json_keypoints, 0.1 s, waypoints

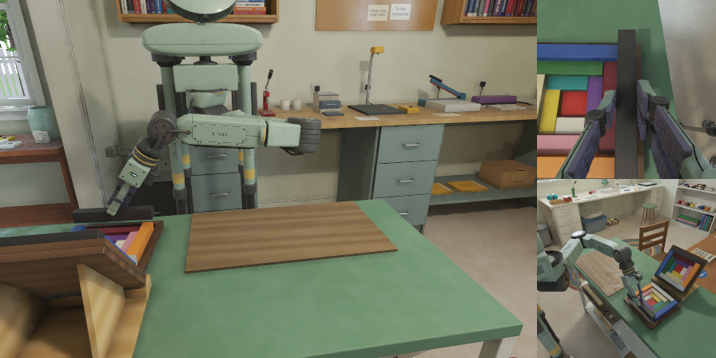R 525 -243 87, -4 -59 -81, -100 7 0, 24. Camera 1313 30 450, -92 14 -37, 16 99 -1
{"arm": {"points": [530.3, -172.9, 184.3, 547.3, -244.8, 87.2, 503.6, -241.9, 87.3]}}

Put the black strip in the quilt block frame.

{"arm": {"points": [530.6, -172.3, 173.6, 544.7, -244.0, 76.5, 506.7, -241.6, 76.7]}}
